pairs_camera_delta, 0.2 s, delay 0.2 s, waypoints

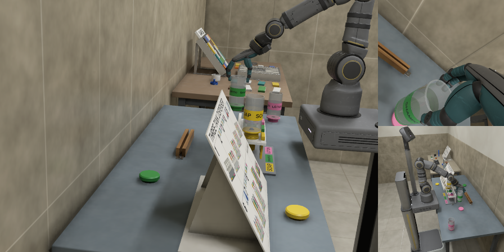R 182 -173 1696, -6 96 29, -96 -14 26, 50, tips 13 8 105, 21 71 105, 5 71 105. Base. Camera 539, 6 -96 -29

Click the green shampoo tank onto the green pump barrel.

position x=+13 y=-6 z=-113 rotation rx=-0.2 ry=+3.3 rz=+1.0 grip=-14 thumb thumb_x=+2 thumb_y=+32 thumb_z=-8 index index_x=-2 index_y=-17 index_z=-2 middle middle_x=-1 middle_y=-17 middle_z=-4 | base forward=+1 left=+1 turn_left=+0.0
